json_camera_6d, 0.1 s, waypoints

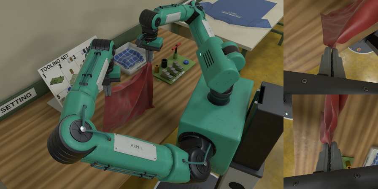R 37 -166 1167, 1 72 70, -93 -25 27, 3. L -138 -9 999, -1 72 70, 100 -3 4, 2. Base. Camera 1023, -1 -72 -69
{"right": {"position": [0.037, -0.166, 1.167], "rotation": [-0.366, 0.651, -0.665, -0.930, -0.249, 0.268], "gripper": 0.003}, "left": {"position": [-0.138, -0.009, 0.999], "rotation": [-0.055, -0.697, 0.715, 0.998, -0.034, 0.043], "gripper": 0.002}, "base": [0.000, 0.000, 0.000]}

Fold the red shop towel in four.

{"right": {"position": [0.013, -0.152, 1.206], "rotation": [-0.373, 0.648, -0.664, -0.928, -0.255, 0.273], "gripper": 0.006}, "left": {"position": [-0.146, 0.012, 1.030], "rotation": [-0.035, -0.698, 0.715, 0.999, -0.023, 0.026], "gripper": 0.001}, "base": [0.000, 0.001, 0.001]}
